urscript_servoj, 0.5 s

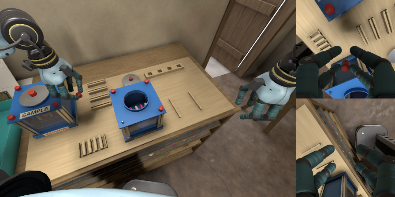R joints 107 73 -94 126 -79 97 53, 377 -266 1104, 0 0 -100, -100 0 0, 36, tips 18 -26 131, 19 26 131, -19 26 131, -19 -26 131. L joints 115 81 -105 125 -80 93 41, 381 306 1090, 1 -4 -100, 100 -5 2, 13, tips 19 15 131, 19 -14 131, -19 -15 131, -19 15 131. Torso joints 766. Base. Head 7 54. Camera 125 10 1457, 58 7 -81, 13 -99 0
servoj([1.8635, 1.2777, -1.6431, 2.1955, -1.3798, 1.6924, 0.9290]) # right
rq_move(173) # right
set_thumb([0.018, -0.026, 0.131]) # right
set_index([0.019, 0.026, 0.131]) # right
set_middle([-0.019, 0.026, 0.131]) # right
set_ring([-0.019, -0.026, 0.131]) # right
servoj([2.0037, 1.4136, -1.8348, 2.1735, -1.4024, 1.6281, 0.7116]) # left
rq_move(226) # left
set_thumb([0.019, 0.015, 0.131]) # left
set_index([0.019, -0.014, 0.131]) # left
set_middle([-0.019, -0.015, 0.131]) # left
set_ring([-0.019, 0.015, 0.131]) # left
set_torso([0.766])
set_base([0.000, 0.000, 0.0000])
set_head([0.1259, 0.9423])

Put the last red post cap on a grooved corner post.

servoj([1.8646, 1.2780, -1.6421, 2.1955, -1.3787, 1.6931, 0.9289]) # right
set_middle([-0.019, 0.026, 0.130]) # right
servoj([2.0328, 1.0693, -1.8586, 2.4479, -1.3488, 1.4199, 1.6972]) # left
rq_move(225) # left
set_index([0.019, -0.014, 0.132]) # left
set_middle([-0.019, -0.010, 0.130]) # left
set_ring([-0.019, 0.009, 0.129]) # left
